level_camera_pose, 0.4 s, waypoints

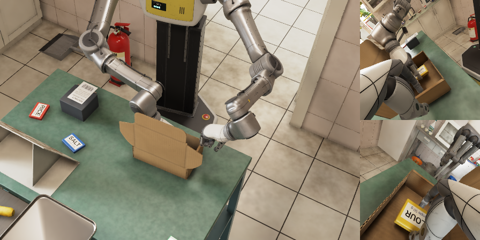R 25 1480 1152, 0 100 1, 90 1 -43, 35, tips 13 15 134, 16 83 135, 7 48 68, -11 47 60. L 183 1397 1092, -3 100 3, 90 4 -43, 14, tips 15 -29 134, 17 -71 135, 7 -47 81, -11 -44 71. Base. Camera 2362, 4 75 66, 100 -5 0
R506870538500600501590501457035t500500500i500500500m500500500r500500500 L546849523497600503590504457014t500500500i500500500m500500500r500500500 B500500500

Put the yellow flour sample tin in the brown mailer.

R506880538500600500590500457020t501519498i502483498
